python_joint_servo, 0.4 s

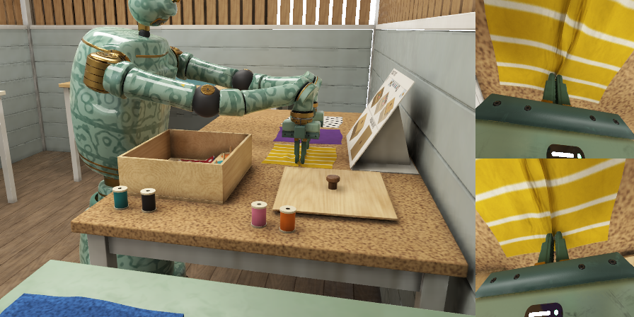R joints 88 0 -58 40 95 -119 -17, 669 -84 813, 0 0 -100, 100 0 0, 6. L joints 89 2 -61 41 98 -118 -17, 669 93 813, -1 0 -100, -100 0 1, 2. Torso joints 204. Base. Camera 793 -1373 1202, -23 93 -29, 97 24 0
right.servo_j([1.539, 0.008, -1.011, 0.701, 1.660, -2.076, -0.295])
right.gripper.move(0.006)
left.servo_j([1.552, 0.043, -1.064, 0.718, 1.717, -2.059, -0.300])
left.gripper.move(0.002)
torso.move(0.204)
base.move(0.000, 0.000, 0.000)

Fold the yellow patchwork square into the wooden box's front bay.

right.servo_j([1.570, 0.018, -0.995, 0.733, 1.718, -2.158, -0.235])
right.gripper.move(0.002)
left.servo_j([1.584, 0.051, -1.050, 0.744, 1.770, -2.134, -0.244])
left.gripper.move(0.001)
